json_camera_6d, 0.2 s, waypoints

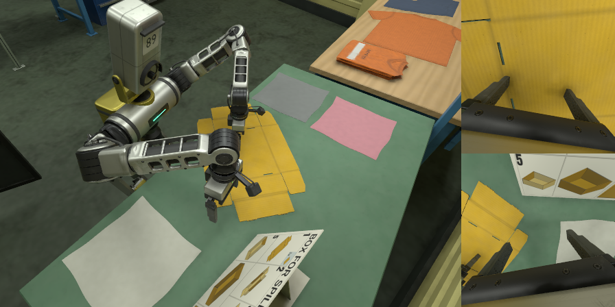R -17 123 697, -2 65 76, -45 67 -59, 110. L 35 -66 1097, 1 65 76, -10 75 -65, 110. Base. Camera 1622, 2 -65 -76
{"right": {"position": [-0.017, 0.123, 0.697], "rotation": [0.892, 0.352, -0.282, -0.451, 0.671, -0.589], "gripper": 0.110}, "left": {"position": [0.035, -0.066, 1.097], "rotation": [0.995, 0.067, -0.072, -0.097, 0.753, -0.651], "gripper": 0.110}, "base": [0.000, 0.000, 0.000]}

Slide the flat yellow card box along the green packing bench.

{"right": {"position": [-0.016, 0.123, 0.698], "rotation": [0.892, 0.353, -0.281, -0.451, 0.671, -0.589], "gripper": 0.110}, "left": {"position": [0.038, -0.056, 1.093], "rotation": [0.976, 0.164, -0.145, -0.219, 0.734, -0.643], "gripper": 0.110}, "base": [0.000, 0.000, 0.000]}
